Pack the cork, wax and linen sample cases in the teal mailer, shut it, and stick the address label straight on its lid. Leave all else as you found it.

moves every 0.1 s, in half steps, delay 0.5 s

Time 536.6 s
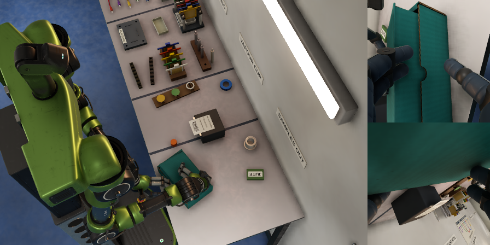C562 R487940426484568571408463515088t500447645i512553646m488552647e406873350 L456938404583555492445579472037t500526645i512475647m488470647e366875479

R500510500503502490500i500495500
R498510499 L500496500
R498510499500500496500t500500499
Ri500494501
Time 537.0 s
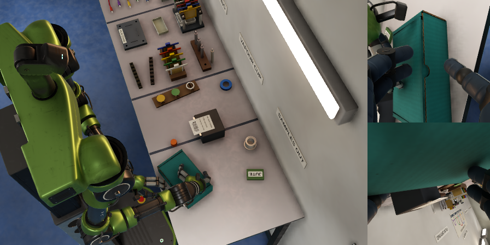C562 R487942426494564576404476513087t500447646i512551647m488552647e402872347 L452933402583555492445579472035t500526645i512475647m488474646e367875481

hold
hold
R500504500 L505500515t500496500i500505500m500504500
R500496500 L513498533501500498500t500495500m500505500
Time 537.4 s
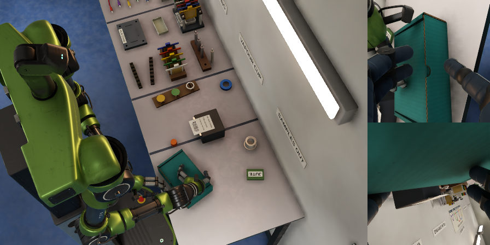C562 R487942426497562578403479513088t500447646i512552646m488552647e401872347 L452932402583555492445579472034t500526645i512475647m488475646e367875481

R504478500 L525494568504502498500t500499500i500501500m500501500
R507460500497500498500t500505500i500493500m500497499 L536492597505502496500t500493498i500506498m500505499
R512446491488500505500i500495500m500496500 L543490622506500497500t500499500i500502500m500502500
R512448475479500513500t500506501i500496500m500496500 L546488635507500495500t500494499i500505499m500504499
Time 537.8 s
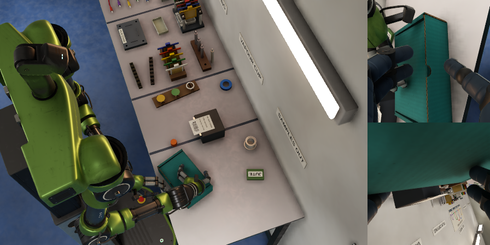C562 R487942426497562579403479513088t500447645i512552646m488552647e401872347 L452932402583555492445579472034t500526645i512475647m488475646e366875481

R511460453464502523500t500506500i500495500m500495500 L548486641507500495500t500491497i500507498m500507498
R510474439451502532500t500505500i500495500m500495500 L550488642510498494500t500501500i500499500m500499500
R509484429444502537500t500505500i500495500m500495500 L551492643510498494500t500504501i500497501m500498501
R511488425440502539500t500505500i500495500m500495500 L551498643510498494500
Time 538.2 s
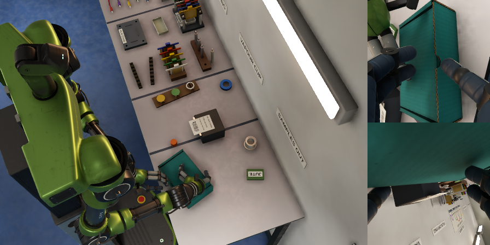C562 R488938426497563578403480513082t500449645i512546647m488550647e400871347 L457931413584554492446580474024t500521645i512480646m488479646e358873482

R510488427440502539500t500505500i500495500m500495500 L551508643508498493500
R510486434443500539500t500505500i500495500m500495500 L550518642508498493500
R507488448454500531500t500505500i500495500m500495500 L548528636508500493500
R504490465467500525500t500505500i500495500m500495500 L541534628507500495500
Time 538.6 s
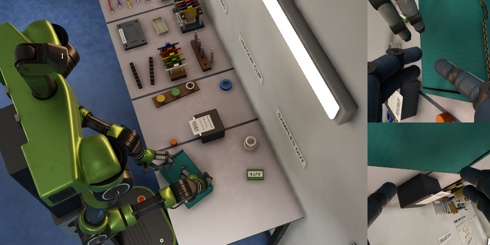C562 R490932419489576564406471518070t500456645i512541647m488545647e404873350 L464929436585552494448582478016t500516644i512483645m488483645e347871473

R500494479t500505500i500495500m500495500 L533532602505500496500
R498496492491498508500t500505500i500494500m500495500 L522526570
Rt500505500i500494500m500495500 L510516538
Rt500505500i500494500m500495500 L503508515503500499500
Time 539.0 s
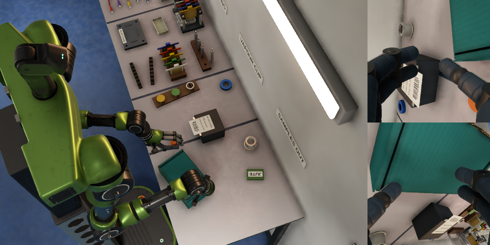C562 R491931407471588537414459531059t500461646i512536647m488539647e415876356 L473931459587550496451585481023t500521645i512480647m488481646e350873458

R498500499500500500500t500505500i500494500m500495500
R498500499t500505500i500494500m500495500
Rt500505500i500494500m500495500
Rt500505500i500494500m500495500
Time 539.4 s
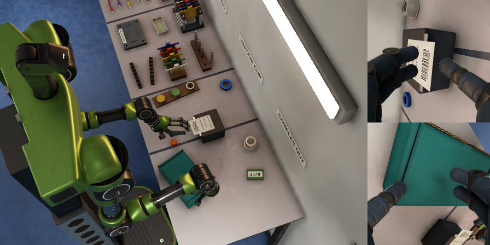C562 R491930403464589527418456535048t500467646i512530647m488534647e419877357 L479936475588548497453586483023t500521645i512480647m488481646e358875454

Rt500505500i500494500m500495500
Rt500505500i500494500m500495500
Rt500505500i500494500m500495500 L497498498
Rt500505500i500494500m500495500
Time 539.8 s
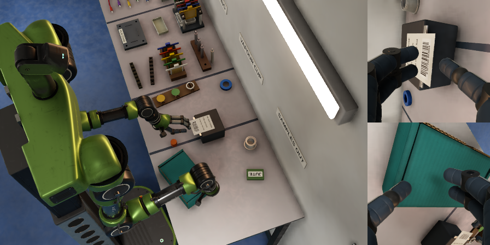C562 R491930403463589527418455535036t500473646i512523647m488528647e419877358 L479937476588547497453587485023t500521645i512480647m488481646e358875454

Rt500505500i500494500m500495500
Rt500505500i500494500m500495500
Rt500505500i500494500m500495500
Rt500505500i500494500m500495500
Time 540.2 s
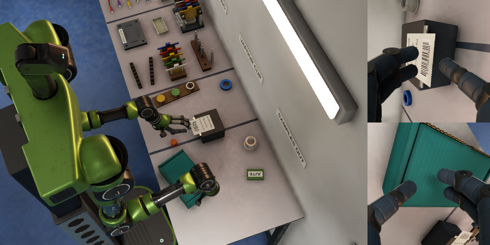C562 R491930403463589527418455535024t500479646i512516647m488523647e419877358 L479937476588547498453587485023t500521645i512480647m488481646e358875454

Rt500505500i500495499m500495500
Rt500505500m500495500
Rt500505500m500495500 L502500501
Rt500505500m500495500 L507506504
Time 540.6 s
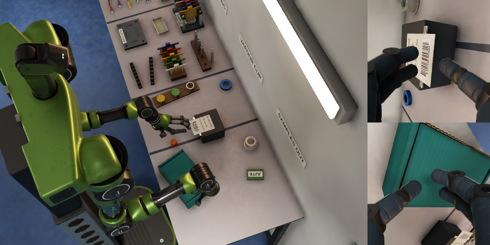C562 R491930403463589527418455535012t500485646i512510647m488517647e419877357 L479936476588547498453587484023t500521645i512480647m488481646e358875454

Rm500494500 L517512507
Rm500494500 L528520512
Rt500507497i500495498m500495498 L536520514
Rt500512494i500491496m500492496 L536516514
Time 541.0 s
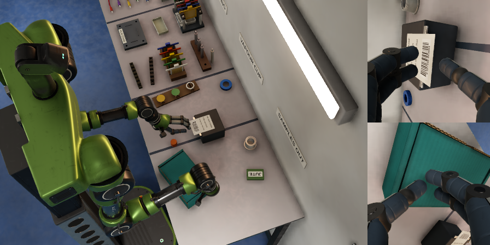C562 R491930403463589527418455535000t500491646i512504647m488512647e419877357 L479936476588547498453587484023t500521645i512480647m488481646e358875454

Rt500515491i500488494m500490494 L526512511t500496500i500505500m500505500
Rt500513493i500489495m500491495 L516506505
Rt500509495i500492496m500494497 L506502501t500496500i500505500
Rt500503499i500497499m500499500 Lt500496500i500505500m500505500
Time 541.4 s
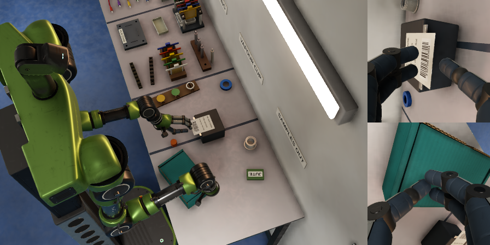C562 R491930403463589527418455535000t500494646i512504646m488506647e419877357 L482939478588547497453587485023t500521645i512480647m488481646e363876455

Rt500499500i500499500m500501500 Lt500496500i500505500m500505500
Ri500499500m500501500 Lt500496500i500505500m500505500
Lt500496500i500505500m500505500
Lt500496500i500505500m500505500
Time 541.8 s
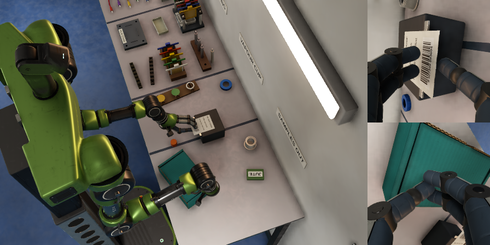C562 R491930403463589527418455535000t500498644i512503646m488503645e419877357 L486941479588547498453587484016t500518645i512484647m488484646e367877457

Lt500496500i500505500m500505500
Lt500498501i500505500m500500499
L498498499t500497498i500503498m500504498
Rm500499500 L500494500t500492496i500505497m500508496
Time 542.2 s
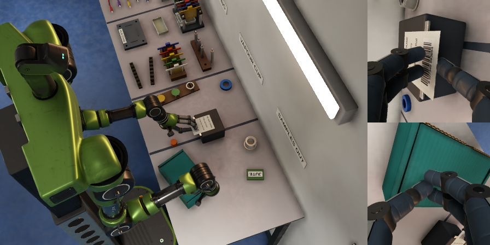C562 R491930403463589527418455535000t500496644i512504646m488505646e419877357 L487941479588547498453587484007t500513645i512489647m488489647e367877457

L502486501t500489493i500507495m500511495
L503474502t500490495m500510496
L505462503i500508496m500510496
L508448502m500508497
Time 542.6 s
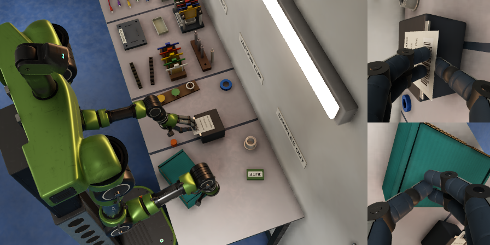C562 R491930403463589527418455535000t500496644i512504646m488505646e419877358 L487941479588547498453587485001t500511646i512494647m488491647e367877457

L503436502i500509497
L495428497
L480426484t500492497
L465428461500496500500
